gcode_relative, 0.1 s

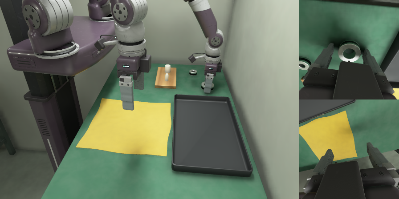R 320 -263 220, 0 0 -100, 0 -100 0, 94. L 537 193 18, -1 0 -100, 0 -100 0, 82. Base. Camera 481 -766 552, -19 81 -55, 98 22 -1

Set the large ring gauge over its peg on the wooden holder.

G4 P0
